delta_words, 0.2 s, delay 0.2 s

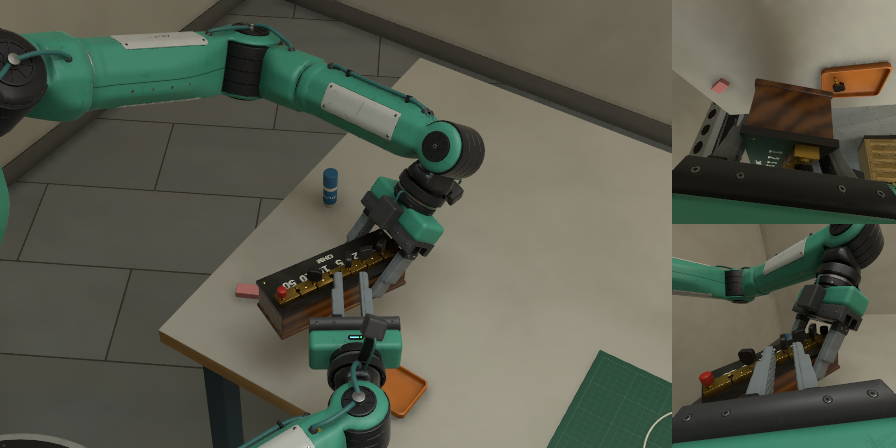R 41 960 822, -4 1 100, 100 1 4, 22. L 61 1014 894, -52 79 -32, 53 0 -85, 70. Camera 1942, 2 72 70, 100 -2 0

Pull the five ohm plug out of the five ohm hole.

R left 3 down 5 away 28 ccw 1 L up 2 tipleft 1 close 10
